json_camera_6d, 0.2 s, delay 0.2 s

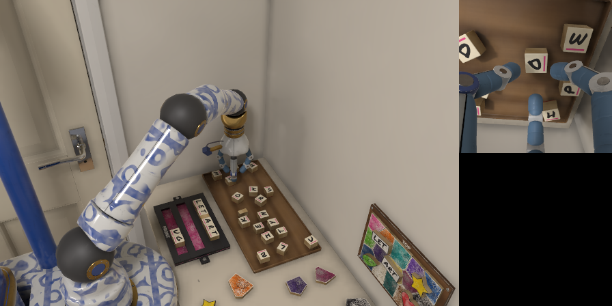R 15 58 1359, 1 79 62, 4 -62 79, 38, tips 0 -27 147, 23 13 147, -23 14 146. Camera 934, -1 -79 -62
{"arm": {"position": [0.015, 0.058, 1.359], "rotation": [-0.999, -0.017, 0.042, 0.044, -0.616, 0.786], "gripper": 0.038, "thumb": [0.000, -0.027, 0.147], "index": [0.023, 0.013, 0.147], "middle": [-0.023, 0.014, 0.146]}}

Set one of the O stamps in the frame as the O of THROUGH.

{"arm": {"position": [0.013, 0.071, 1.368], "rotation": [-0.999, -0.023, 0.038, 0.044, -0.619, 0.784], "gripper": 0.034, "thumb": [0.000, -0.024, 0.147], "index": [0.021, 0.011, 0.147], "middle": [-0.021, 0.013, 0.146]}}
